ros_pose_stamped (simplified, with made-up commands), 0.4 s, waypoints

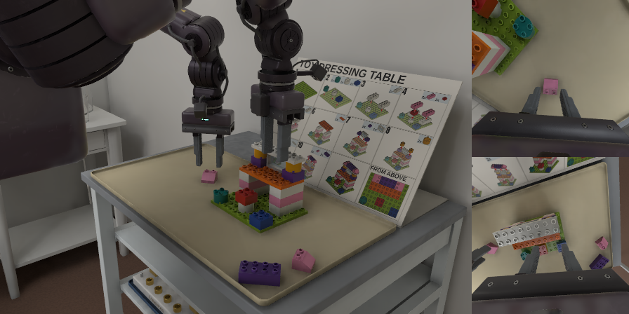R 501 -59 139, 0 0 -100, -20 -98 0, 42. L 504 155 54, 0 0 -100, -62 79 0, 37. Base. Camera -60 -610 422, 60 72 -35, 77 -64 0
right_pose: {position: {x: 0.5010, y: -0.0590, z: 0.1394}, orientation: {x: 0.995, y: -0.100, z: 0.002, w: 0.001}}
right_gripper: {position: 0.0423}
left_pose: {position: {x: 0.5036, y: 0.1550, z: 0.0543}, orientation: {x: -0.326, y: 0.945, z: -0.001, w: 0.002}}
left_gripper: {position: 0.0373}
base: {forward: 0.0000, left: 0.0000, turn_left: 0.000}

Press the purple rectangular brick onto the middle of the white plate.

right_pose: {position: {x: 0.3835, y: -0.1575, z: 0.0845}, orientation: {x: 0.948, y: -0.317, z: 0.000, w: 0.001}}
left_pose: {position: {x: 0.5043, y: 0.1538, z: 0.0536}, orientation: {x: -0.326, y: 0.945, z: -0.001, w: 0.001}}
base: {forward: -0.0002, left: -0.0001, turn_left: 0.000}
